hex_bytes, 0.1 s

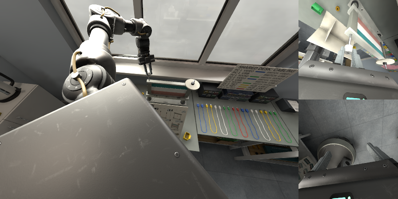R 239 954 -394, 0 100 0, -17 -1 -99, 110. L -2 512 571, 20 85 -49, 92 0 39, 23. Base. Head 55 57. Camera 1608, 0 83 55, 100 0 0

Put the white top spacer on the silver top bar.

8008008008008008000008137FA81D800800800FFF800800800800800
